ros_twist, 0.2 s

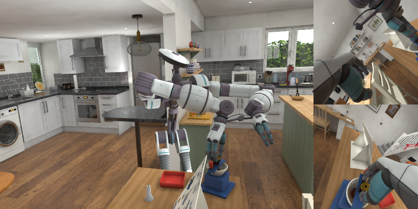R 722 26 181, 1 2 -100, 54 -84 -1, 37, tips 22 29 154, 34 87 155, 9 87 155. L 744 296 230, 57 7 -82, -76 43 -49, 45, tips 21 -25 153, 33 -91 155, 9 -90 154. Base. Camera 1728 -459 691, -96 18 -20, 19 98 -5

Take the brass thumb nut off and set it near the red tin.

right_twist: {linear: {x: 0.000, y: 0.001, z: -0.001}, angular: {x: -0.02, y: 0.00, z: -1.92}}
right_gripper: {position: 0.038}
right_thumb: {thumb_x: 0.001, thumb_y: -0.005, thumb_z: -0.001}
right_index: {index_x: 0.000, index_y: 0.000, index_z: 0.000}
right_middle: {middle_x: 0.000, middle_y: 0.000, middle_z: 0.000}
left_twist: {linear: {x: 0.000, y: 0.000, z: 0.000}, angular: {x: 0.00, y: 0.00, z: 0.00}}
left_gripper: {position: 0.046}
left_thumb: {thumb_x: 0.000, thumb_y: 0.000, thumb_z: 0.000}
left_index: {index_x: 0.000, index_y: 0.000, index_z: 0.000}
left_middle: {middle_x: 0.000, middle_y: 0.000, middle_z: 0.000}
cmd_vel: {linear: {x: 0.000, y: 0.000}, angular: {z: 0.00}}
